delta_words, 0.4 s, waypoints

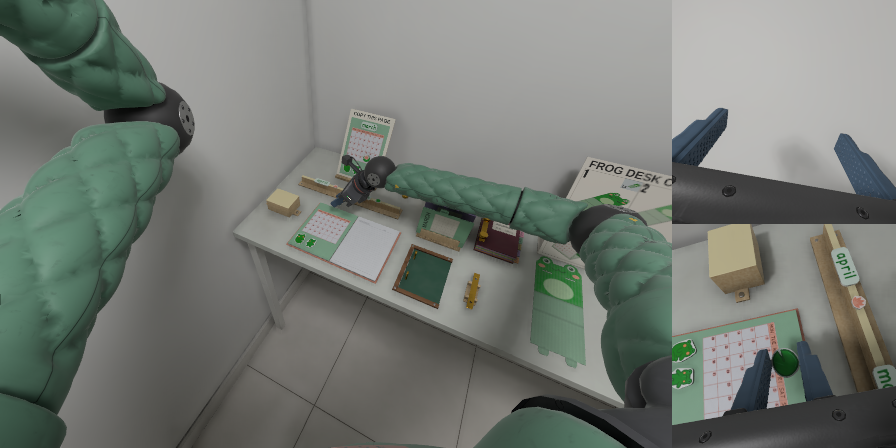R 4 676 724, -56 77 29, 46 0 89, 28. L -457 -251 238, -85 -32 41, 14 62 77, 110. Base. Head -12 47. Camera 748, 0 74 67, 100 0 0

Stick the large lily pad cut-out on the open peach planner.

R left 29 down 20 near 80 tipaway 0 close 3 L right 0 B500500500
